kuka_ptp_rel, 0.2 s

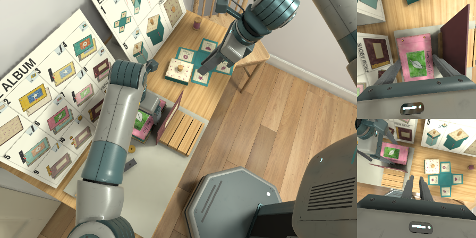R joints 98 43 -80 133 -95 94 83, 518 -160 206, 33 6 -94, 11 -99 -2, 20. L joints 76 19 -76 90 -100 90 -16, 634 6 47, 1 -17 -99, -100 -9 0, 109. Torso joints 632. Base. Camera 433 277 732, 11 -42 -90, -86 -50 13

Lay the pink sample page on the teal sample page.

L: PTP_REL {A1 -0.09, A2 0.03, A3 -0.05, A4 0.08, A5 -0.08, A6 -0.08, A7 0.05}
L: GRIP(107.0)
